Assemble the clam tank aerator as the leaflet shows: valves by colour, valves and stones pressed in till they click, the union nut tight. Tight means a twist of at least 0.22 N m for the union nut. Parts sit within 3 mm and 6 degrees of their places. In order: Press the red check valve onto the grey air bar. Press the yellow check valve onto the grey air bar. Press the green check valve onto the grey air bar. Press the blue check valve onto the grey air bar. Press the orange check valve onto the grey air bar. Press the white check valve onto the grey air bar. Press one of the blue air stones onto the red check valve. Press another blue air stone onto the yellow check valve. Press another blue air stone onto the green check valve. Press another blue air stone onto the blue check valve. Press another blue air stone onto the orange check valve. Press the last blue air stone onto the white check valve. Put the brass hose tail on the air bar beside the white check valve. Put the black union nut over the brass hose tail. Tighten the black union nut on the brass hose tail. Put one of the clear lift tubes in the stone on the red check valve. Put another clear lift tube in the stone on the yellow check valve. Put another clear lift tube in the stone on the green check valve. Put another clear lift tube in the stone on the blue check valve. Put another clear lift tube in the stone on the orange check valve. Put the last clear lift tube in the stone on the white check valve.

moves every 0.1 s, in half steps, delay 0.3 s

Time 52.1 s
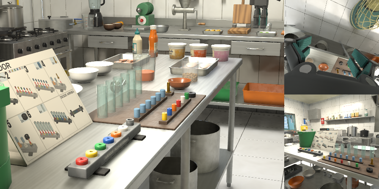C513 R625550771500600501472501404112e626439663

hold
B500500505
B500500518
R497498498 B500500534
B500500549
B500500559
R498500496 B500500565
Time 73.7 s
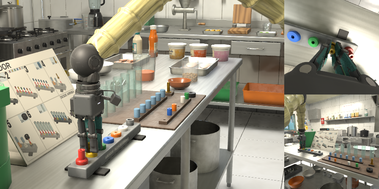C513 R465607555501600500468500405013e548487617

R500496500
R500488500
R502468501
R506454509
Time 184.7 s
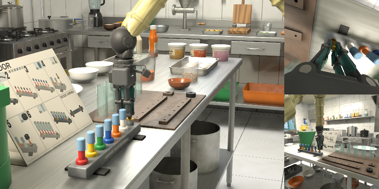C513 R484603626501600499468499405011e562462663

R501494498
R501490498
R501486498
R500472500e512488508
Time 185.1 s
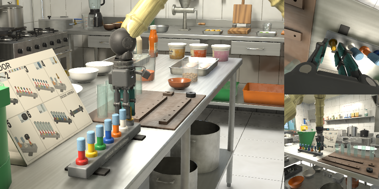C513 R484604626501600499468499405030e562462663

R500452500500500500526e521480512
R502428501e533470515
R506412506500498500500e542464521
R518424534500488500500e548466544
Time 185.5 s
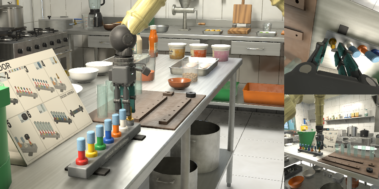C513 R484600626501600499468499405030e564460664

R536448565500476500500e550472569
R546472586500470500500e549480588
R549486593500468500500e547488592
R550496591501468498500e547496592
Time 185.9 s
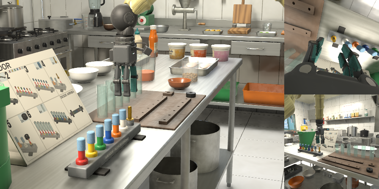C513 R486583629500600499472499404056e573453670

R551498589501468498500
R551500592501468498500
R550500594500466500500
R551500592500468500500
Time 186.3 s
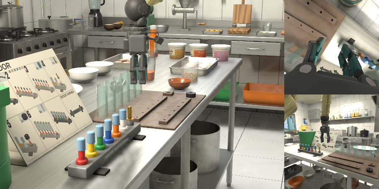C513 R497579649500600499495499400056e584449690

R551500592501468498500e561516589
R550500591501468498500e563522590
R550500591501468498500e566524585
R550500594503466499500e571526581
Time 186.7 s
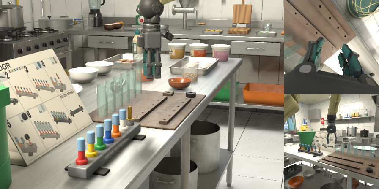C513 R508579670500600499520499402056e597451710

R548500587502468501500
R534500561501478498500
R520500535501488498500
R513500523503492499500
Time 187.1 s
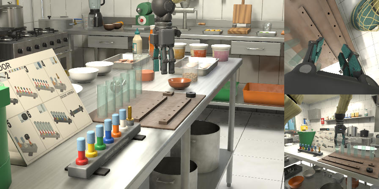C513 R519579691500600499545499410056e613456730

R514500522501492498500e514494497
R516500523501490498500e501452445
R513500523500492500500e493428409
R510496521502494501500e497444426
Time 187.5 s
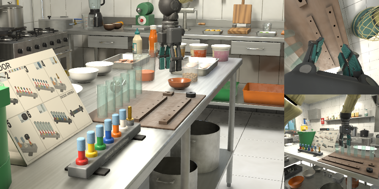C513 R525579701500600499555499417056e621460738

R518496531502488501500e501454433
R532498557500480500500e500448418
R540500577500476500500e501450416
R544500582502472501500e502464436
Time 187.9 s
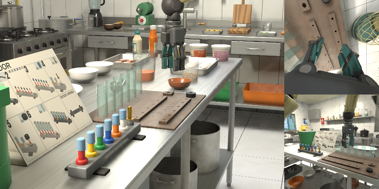C513 R528580706500600500561499420056e622449725

R549504585502468501500e503478459
R549516588500466500500e501494488
R546534589500466500500e495508511
R539558574501468498500e473516515
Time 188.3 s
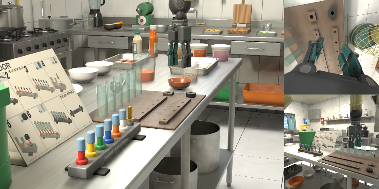C513 R536580722500600500574500433056e622439709

R529574553503470499500e447522510
R519584529503474499500e436530513
R509586511500480500500e443536524
R505570503500488500500e456534523
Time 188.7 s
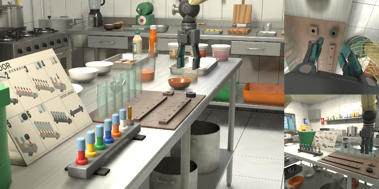C513 R546587741500600499589500453056e621440711

R503546499e470522516
R501520496e484510506
Re496502499
R499498497502500501500
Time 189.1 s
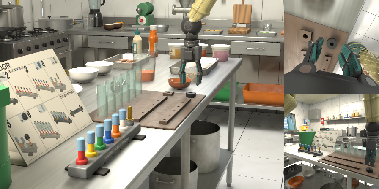C513 R549605745500600499595500468056e609448715

R500500500
hold
R500502500
R501514498
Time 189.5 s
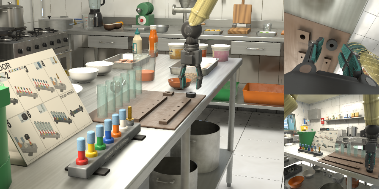C513 R549607745500600500595500468056e607449716

R501526498
R501534498
R498532499
R501522498
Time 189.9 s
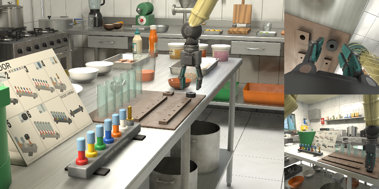C513 R549609745500600500595500468056e606450717

R501512498
hold
hold
R500500500500500500460
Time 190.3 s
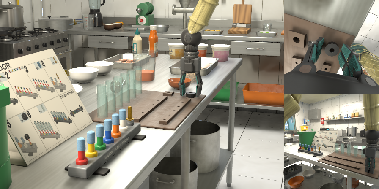C513 R549616745500600500595500468056e602453719

R500498500500500500460
R501498498500500500460
R501498498500500500461
hold
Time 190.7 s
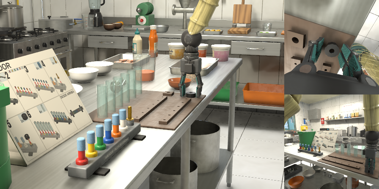C513 R549617745500600500595500468055e602454719

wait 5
R499498497
hold
hold
R501498498
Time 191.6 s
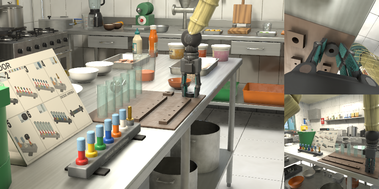C513 R549616745500600500595500468039e602454719

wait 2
R501496498
R501488498
R499472497500498500500
R498454496500494500500
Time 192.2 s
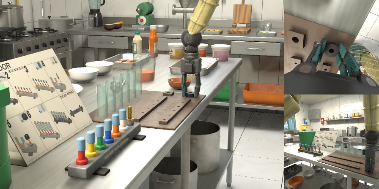C513 R549616745500600500595500468039e602454719

R497430491500482500500
R492412483500472500500
R485406466500466500500
R474410449501464498500e534458448
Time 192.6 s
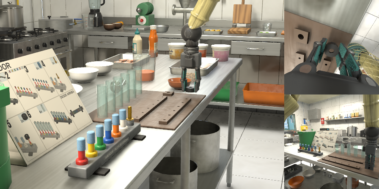C513 R548608744500600500596500472039e606450717

R465430431499464497500e510466442
R457450413498462499500e503480459
R454472407498462499500
R452488406497464501500
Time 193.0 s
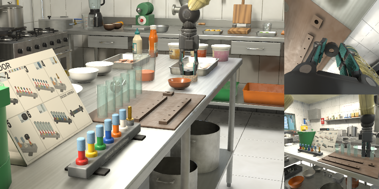C513 R544588736500600501600500498039e618441710

R449498401497464501500
R450502399499464502500
R450502399499464502500
R450500399497464501500
